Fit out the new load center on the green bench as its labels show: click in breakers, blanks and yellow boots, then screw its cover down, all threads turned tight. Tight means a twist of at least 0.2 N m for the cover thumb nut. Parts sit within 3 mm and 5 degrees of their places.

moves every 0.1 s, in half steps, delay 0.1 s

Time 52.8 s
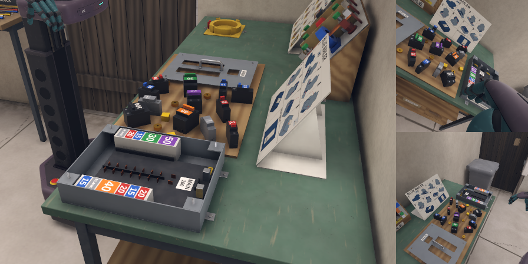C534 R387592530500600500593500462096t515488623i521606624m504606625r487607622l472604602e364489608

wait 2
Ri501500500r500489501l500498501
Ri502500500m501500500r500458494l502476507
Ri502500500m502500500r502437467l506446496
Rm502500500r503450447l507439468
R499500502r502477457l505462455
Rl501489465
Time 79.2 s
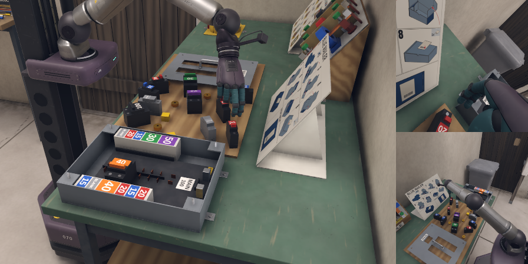C534 R530636480500600499509499400058t516510625i524583626m507583625r490540566l478539560e463565569

R496498498
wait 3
R498514499
R498530499
R498544499501502498500
R500546500
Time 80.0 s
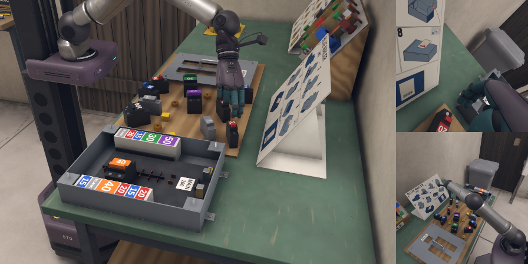C534 R530638480500600499508499400058t516510625i524583626m507583625r490540566l478539560e464566569

R498550499
R498554499
R498548499
R498534499
R497518501
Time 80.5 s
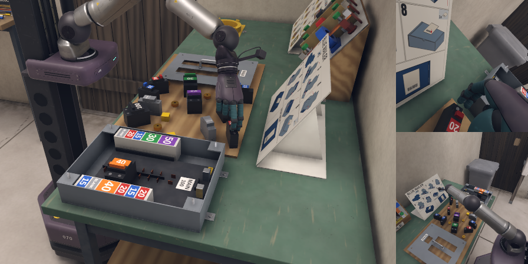C534 R530649480500600500508500400058t516510625i524583626m507583625r490540566l478539560e466570569

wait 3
R498500499
R498502499m499500500
hold
hold
R497502501502500501500t499512500i500488500m500488500
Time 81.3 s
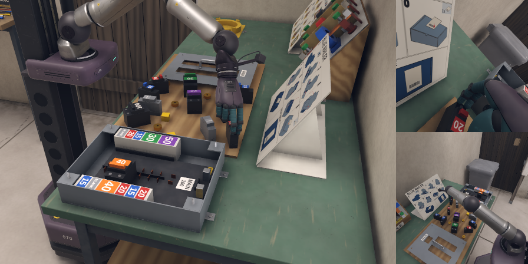C534 R530651480500600499508499400058t516510625i524583626m506583625r490540566l478539560e467571569

hold
Ri500496500m500488500
Rt500511499i500506499m500498500
Rt501504499i499495499m500498499
Rt501514497i499488498m500493497r500500498l500500498
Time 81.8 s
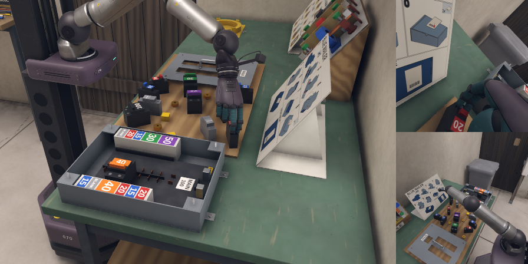C534 R530651480500600500508500400041t515519625i524578625m506573626r490540566l478539560e467571568

Rt502523494i498482497m500487496r500500497l501500497
Rt502527493i499485497m500486496
R498496499t502528492i499484497m500485496r500500497l501501497
R497484501r500500497
R499460502l500500498
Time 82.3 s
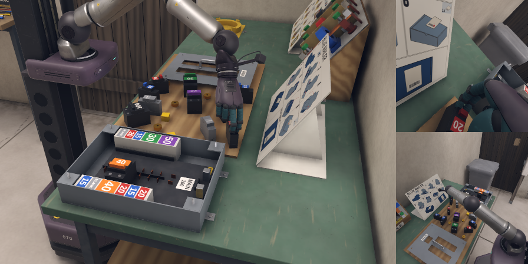C534 R530651480500600500508500400036t515520624i524571625m507571625r490540562l479540556e467571568

R497434501t503528492m499486495r500500497l500500498
R498414499
R498406499r500501497l500501498
R498408499
R498424499
